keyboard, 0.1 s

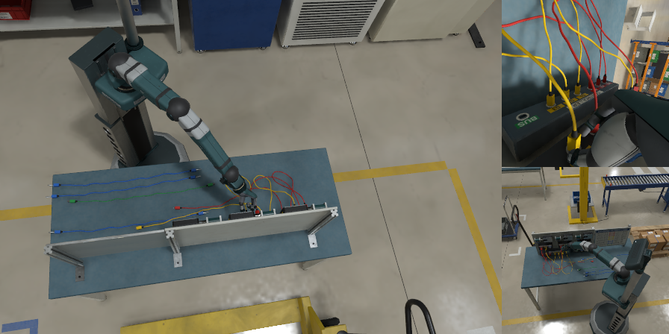R 176 1715 459, 0 61 -79, 89 36 28, 11, tips 14 28 124, 15 66 125, 6 43 73. Base. Camera 2802, 10 92 37, 99 -11 0

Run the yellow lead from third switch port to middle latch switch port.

> a1 r9 w16 i1 e1 l1 x7 index -1 0 0
